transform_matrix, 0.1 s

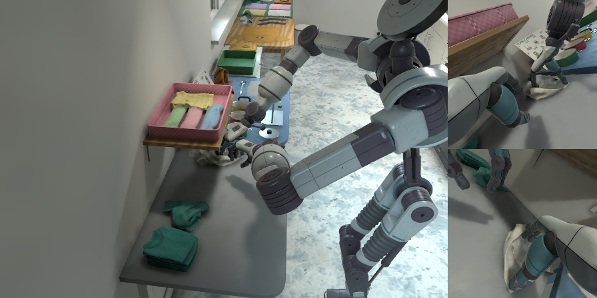R 680 -335 768, 12 7 -99, 85 50 13, 108, tips 21 -7 153, 30 121 155, 5 122 154. L 618 -165 852, 34 -24 -91, -74 53 -41, 35, tips 21 -30 153, 30 -86 155, 6 -86 155. Base. Camera 456 1285 1892, 13 -82 -56, -99 -15 -1
right matrix: -0.508 0.853 0.117 0.680 0.861 0.504 0.067 -0.335 -0.002 0.134 -0.991 0.768; gripper: 0.108; thumb: 0.021 -0.007 0.153; index: 0.030 0.121 0.155; middle: 0.005 0.122 0.154
left matrix: -0.578 -0.744 0.335 0.618 -0.816 0.527 -0.237 -0.165 -0.001 -0.411 -0.912 0.852; gripper: 0.035; thumb: 0.021 -0.030 0.153; index: 0.030 -0.086 0.155; middle: 0.006 -0.086 0.155
base: 0.000 0.000 0.000

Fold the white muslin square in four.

right matrix: -0.501 0.841 0.204 0.676 0.865 0.488 0.115 -0.339 -0.003 0.235 -0.972 0.773; gripper: 0.080; thumb: 0.021 0.016 0.156; index: 0.029 0.107 0.157; middle: 0.005 0.114 0.155
left matrix: -0.578 -0.744 0.336 0.617 -0.816 0.528 -0.236 -0.166 -0.002 -0.411 -0.912 0.852
